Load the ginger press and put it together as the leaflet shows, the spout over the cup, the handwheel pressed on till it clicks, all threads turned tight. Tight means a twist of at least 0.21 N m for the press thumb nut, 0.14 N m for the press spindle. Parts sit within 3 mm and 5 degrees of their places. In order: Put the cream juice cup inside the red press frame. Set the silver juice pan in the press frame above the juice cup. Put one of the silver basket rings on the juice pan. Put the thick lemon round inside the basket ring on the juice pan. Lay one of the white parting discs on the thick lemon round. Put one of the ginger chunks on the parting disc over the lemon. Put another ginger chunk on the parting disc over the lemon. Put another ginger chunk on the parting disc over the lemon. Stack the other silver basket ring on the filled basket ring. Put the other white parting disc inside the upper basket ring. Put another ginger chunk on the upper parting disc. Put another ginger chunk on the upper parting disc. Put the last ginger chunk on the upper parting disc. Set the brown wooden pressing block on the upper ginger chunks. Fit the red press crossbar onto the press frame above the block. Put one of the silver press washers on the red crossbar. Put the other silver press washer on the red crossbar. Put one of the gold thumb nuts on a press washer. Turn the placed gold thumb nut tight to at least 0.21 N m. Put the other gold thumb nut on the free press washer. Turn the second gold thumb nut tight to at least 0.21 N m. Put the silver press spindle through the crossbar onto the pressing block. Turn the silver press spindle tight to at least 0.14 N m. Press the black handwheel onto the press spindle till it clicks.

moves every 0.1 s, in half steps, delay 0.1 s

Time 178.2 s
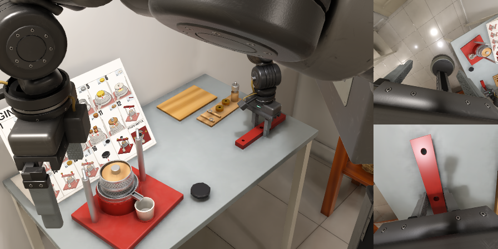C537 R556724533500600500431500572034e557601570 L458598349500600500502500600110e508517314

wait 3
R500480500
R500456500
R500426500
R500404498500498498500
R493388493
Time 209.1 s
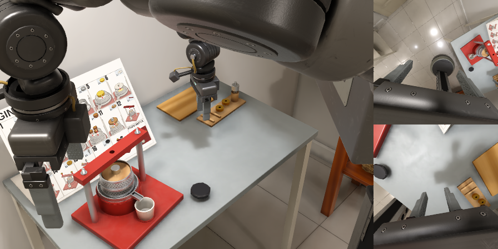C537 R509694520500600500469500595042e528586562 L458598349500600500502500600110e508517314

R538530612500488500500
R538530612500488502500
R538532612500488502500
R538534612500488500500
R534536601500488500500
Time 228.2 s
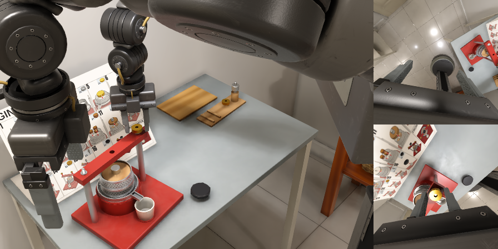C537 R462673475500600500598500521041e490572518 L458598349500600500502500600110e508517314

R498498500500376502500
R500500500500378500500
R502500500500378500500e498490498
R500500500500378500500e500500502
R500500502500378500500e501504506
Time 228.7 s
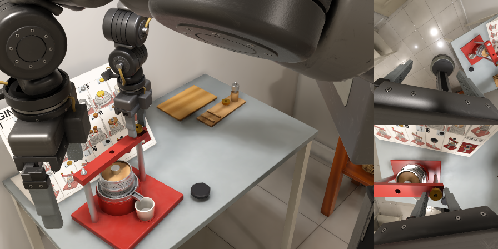C537 R462673474500600500530500595041e489566515 L458598349500600500502500600110e508517314

R500500502500376500500e501504504
R500500500500376500500
R500498498500376500500e500498502
R500498498500376500500
R502500500500376500500e501502506
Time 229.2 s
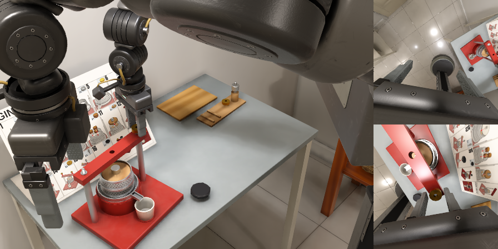C537 R462673475500600500433500574041e489566515 L457598349500600500502500600110e508517314

R500500502500378500500
R500500502500378500500e501502506
R500500500500376500500e500498502
R502500500500380498500
R500500500500402500500
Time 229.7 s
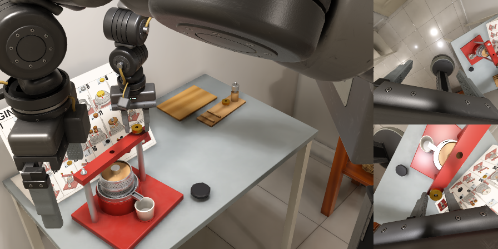C537 R462673475500600500402500479041e489566516 L458598349500600500502500600110e508517314

R498498498500428500500
R502500498500462500500
hold
R500500502500498500500
R500500502500500500478
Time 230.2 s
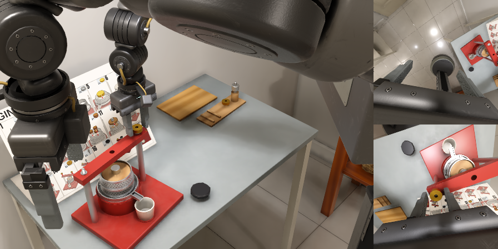C537 R463673474500600500427500432041e489564514 L458598349500600500502500600110e508517314

hold
hold
hold
hold
hold
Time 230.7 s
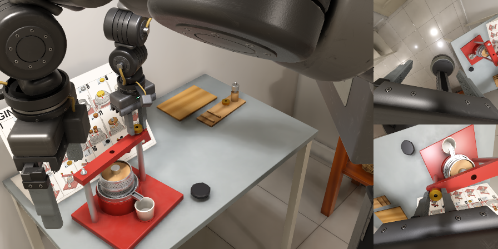C537 R462673475500600500427500432029e489564514 L457598349500600500502500600110e508517314

hold
hold
R502500500500546500500
R502500500500594500500
R502500500500620500500
R502500500500622500500
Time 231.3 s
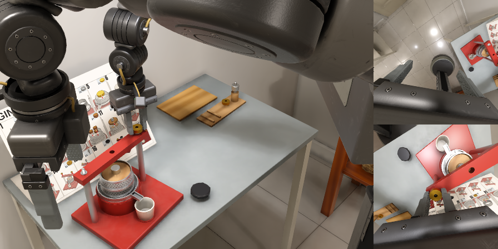C537 R462673475500600500410500456029e489566515 L457599349500600500502500600110e508517314

R502500500500622500500
R502500500500622500500
R502500500498624500500
R502500500498624500500e504520511
R502500500500624500500
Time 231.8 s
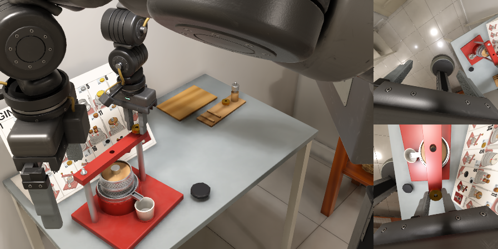C537 R462673475500600500416500555029e490572519 L457598349500600500502500600110e508517314

R502500500500624500500
R502500500500624500500
R502500500500624500500
R502500500500624500500
R502500500500624500500
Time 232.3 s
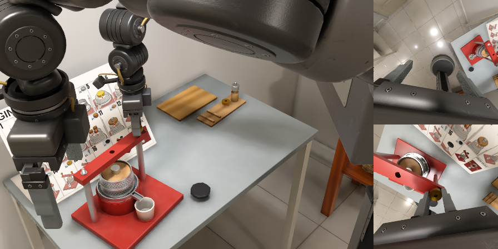C537 R462673475500600500506500600029e491578521 L457598349500600500502500600110e508517314

R502500500500624500500e502500502
R502500500500622500500
R502500500500622500500e500494500
R502500500500624500500e502498502
R502500500500624500500e500498500
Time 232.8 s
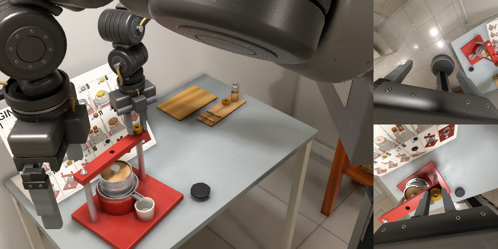C537 R462674475500600500589500546029e492580521 L457598349500600500502500600110e508517314

R502500500500624500500e500498500
R502500500500622500500
R502500500500622500500e500496500
R502500500500622500500
R502500500500624500500e500502500
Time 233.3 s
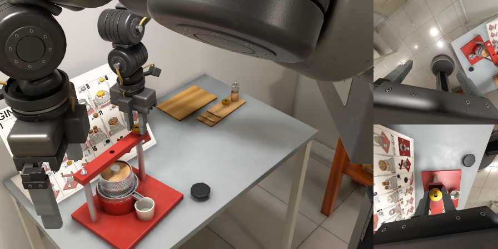C537 R462674475500600500584500446029e492580521 L457598349500600500502500600110e508517314

R502500500500624500500e500500500
R502500500500618500500
R502500500500598500500e502508502
R502500500500572500511
R502500500500540500500
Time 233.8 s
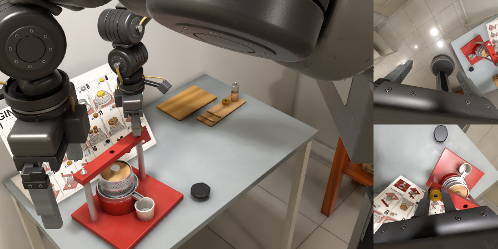C537 R462674475500600500501500400029e492581522 L457599349500600500502500600110e508517314

hold
hold
hold
hold
R500498500500454500500
R500498500500406500500e495478495
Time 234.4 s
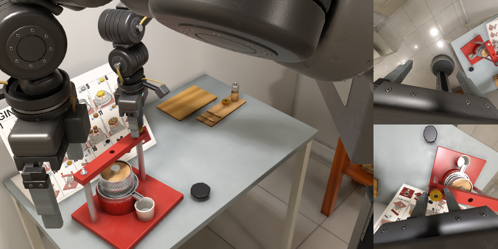C537 R462674475500600500483500401040e492582522 L458598349500600500502500600110e508517314

R500498500500380500500
R500500500500378500500
R500500500500376500500
R500500500500376500500e492474488
R500500500500376500500
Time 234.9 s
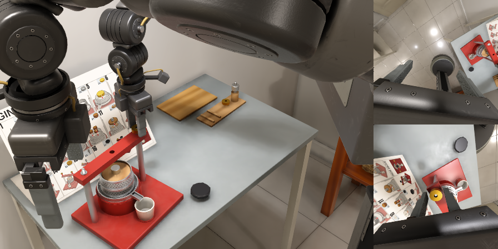C537 R462674475500600500568500427040e491578521 L458598349500600500502500600110e508517314

R502500500500376500500
R502498500500376500500
R500498500500378502500e494470489
R500500500500378500500
R500500500500376500500
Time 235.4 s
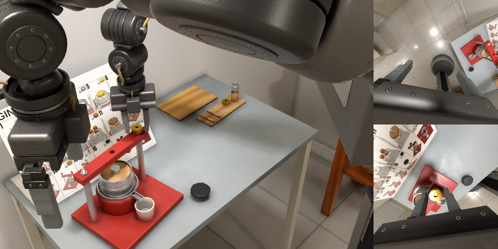C537 R462674475500600500598500522040e490571518 L458598349500600500502500600110e508517314

R500500500500376500500
R500498500500378500500
R500498500500378500500e497486493
R500500500500376500500e500500502
R500500500500376500500
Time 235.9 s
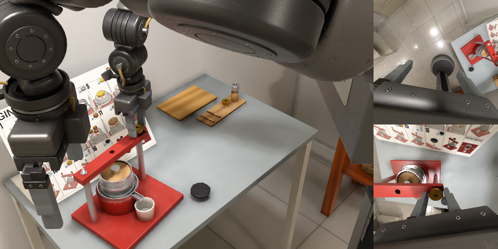C537 R462674474500600500530500595040e489566515 L458598349500600500502500600110e508516314

R502502502500378500500e501504506
R500498500500378500500
R500500500500378500500e501506506
R500498500500376500500
R500500500500378500500e501504506
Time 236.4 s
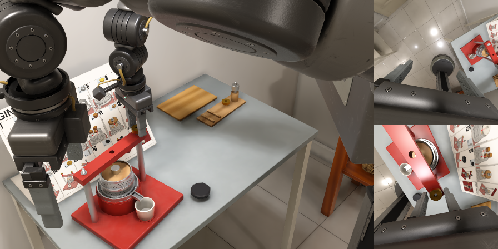C537 R462674475500600500432500574040e489566515 L458598349500600500502500600110e508517314

R500500500500378500500
R500500500500376500500e501506506
R500498500500376500500
R502500500500378500500
R500500500500392500500
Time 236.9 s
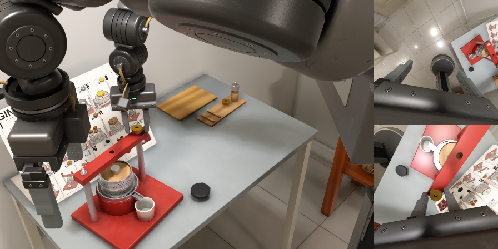C537 R462673475500600500402500479040e489566515 L458598349500600500502500600110e508517314

R500500500500414500500
R500500500500446498500
hold
hold
R502500500500502500478
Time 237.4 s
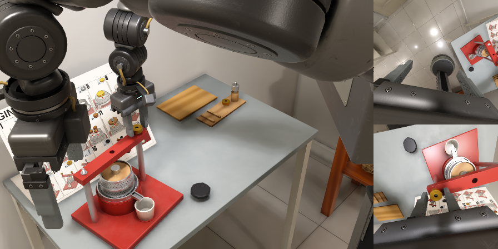C537 R462674475500600500433500426040e488563513 L458598349500600500502500600110e508517314

hold
hold
hold
hold
hold
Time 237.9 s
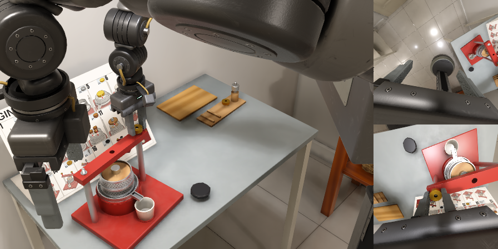C537 R462674474500600500432500426029e488563513 L457598349500600500502500600110e508517314

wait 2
R500500500500546500500
R500500500500592500500
R502500500500620500500
R502500502500624500500
R502500502500624500500
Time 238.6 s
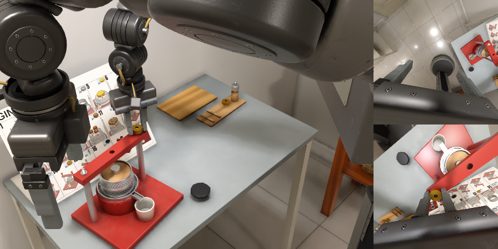C537 R462674474500600500406500467028e489566515 L457598349500600500502500600110e508517314

R502500502500622500500
R502500502500622500500e504520511
R502500500500622500500
R502500500500624500500
R502500500500624500500
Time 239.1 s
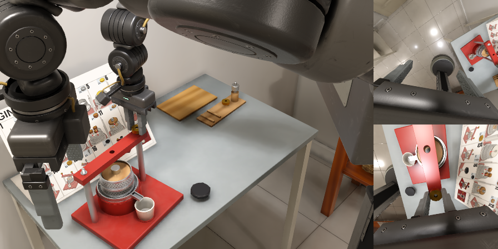C537 R462674474500600500424500565028e490572519 L457599349500600500502500600110e508517314

R502500500500622500500
R502500500500624500500
R502500500500624500500
R502500500500624500500e503516505
R502500500500624500500
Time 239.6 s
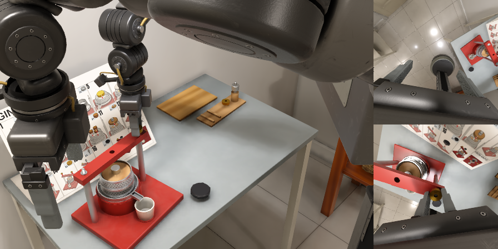C537 R462674475500600500518500598028e492579521 L457598349500600500502500600110e508517314

R502500500500624500500e500500500
R502500500500622500500
R502500500500624500500e498494498
R502500500500624500500
R502500500500622500500e498496498
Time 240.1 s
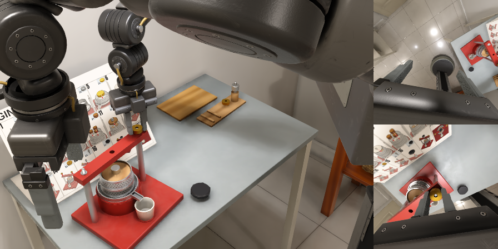C537 R462674475500600500594500534028e492581521 L457598349500600500502500600110e508517314

R502500500500622500500e500498500
R502500500500624500500e500498500
R502500500500624500500e500498500
R502500500500624500500
R502500500500622500500e498498498
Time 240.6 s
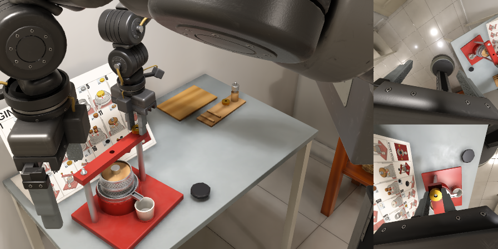C537 R462674475500600500576500435028e492580521 L457598349500600500502500600110e508517314

R500500500500620500500
R500500500500608500500e500502500
R500500500500586500512
R500500500500552500500
hold
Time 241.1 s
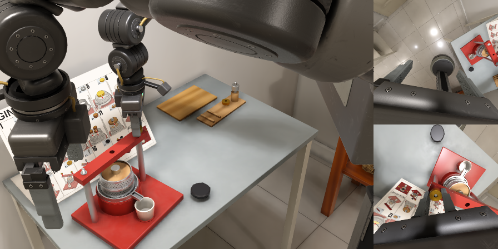C537 R462674475500600500494500400028e492581521 L458598349500600500502500600110e508517314

hold
hold
hold
R502500500500454500500
R502500500500406500500
R500498500500380500500e495474495
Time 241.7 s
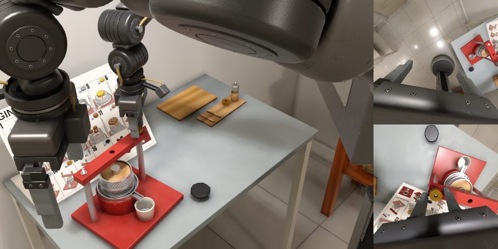C537 R462674475500600500493500400040e492582521 L458598349500600500502500600110e508517314

R500498500500378500500
R500498500500376500500
R500500500500378500500e493478491
R500500500500376500500
R500498500500376500500
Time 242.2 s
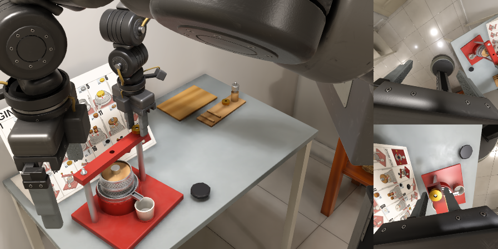C537 R462674475500600500582500443040e491576520 L458598349500600500502500600110e508517314

R502500500500378500500e494474489
R500500500500378500500
R500500500500376500500
R500498500500376500500e494472487
R500500500500376500500
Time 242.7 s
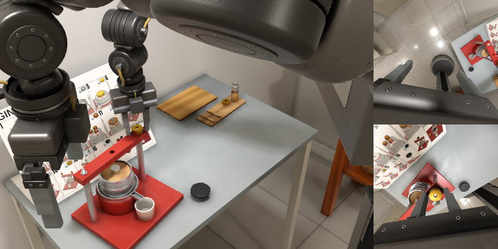C537 R462674474500600500591500542040e490570517 L458598349500600500502500600110e508517314

R500498500500378500500e497484495
R502500500500378500500
R500500502500378500500e499498504
R500500502500376500500
R500500502500378500500e501504506
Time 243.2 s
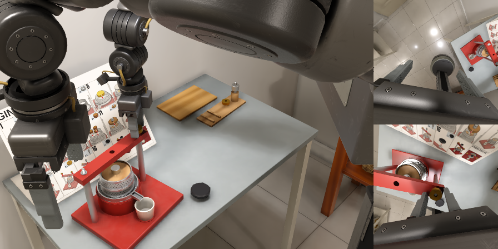C537 R462674474500600500508500600040e489566515 L458598349500600500502500600110e508517314

R500500500500378500500
R500500498500376500500e501506506
R500498500500378500500
R500500500500376500500e501506506
R500498500500376500500
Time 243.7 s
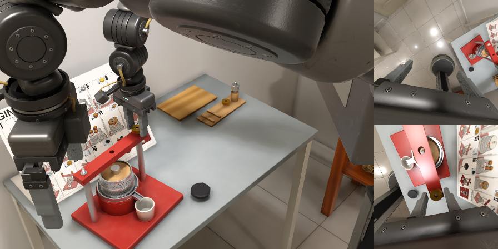C537 R462674475500600500418500558040e489567515 L458599349500600500502500600110e508517314

R502500500500376500500e501502506
R500500500500376500500
R500500500500378498500
R500498500500382498500
R502500500500396500500
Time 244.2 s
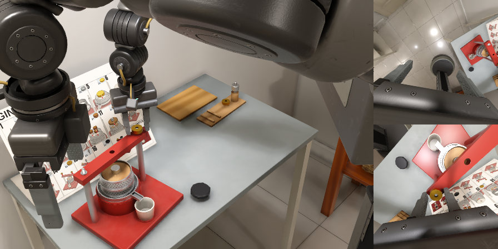C537 R462674475500600500409500459040e489565514 L458598349500600500502500600110e508517314

R500500500500434500500
R500500500500472500500
hold
R502500500500500500478
hold
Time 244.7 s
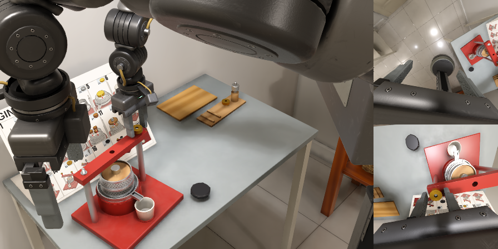C537 R462674475500600500439500420040e488563512 L458598349500600500502500600110e508517314

hold
hold
hold
hold
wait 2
R500500502500546500500
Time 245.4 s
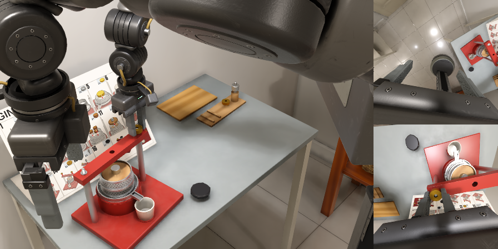C537 R462674474500600500439500421027e488563512 L457598349500600500502500600110e508517314

R500500502500592500500
R500500502500618500500
R500500502500620500500
R502500502500622500500
R502500502500622500500
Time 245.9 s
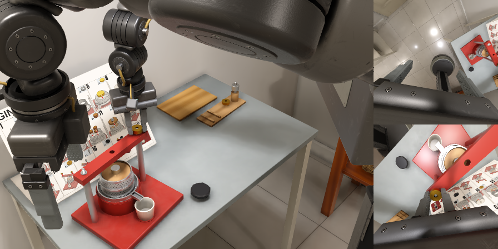C537 R462674474500600500403500477027e489567515 L457598349500600500502500600110e508517314

R502500502500620500500e506520513
R502500502500622500500
R502500502500622500500
R502500500500622500500
R502500500500622500500
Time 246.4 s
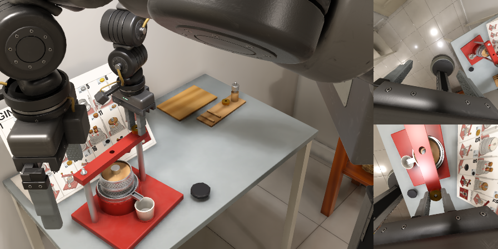C537 R462674474500600500430500572027e490573519 L457598349500600500502500600110e508517314

R502500500500622500500
R502500500500620500500e505520507
R502500500500622500500
R502500500500620500500
R502500500500620500500e502508502
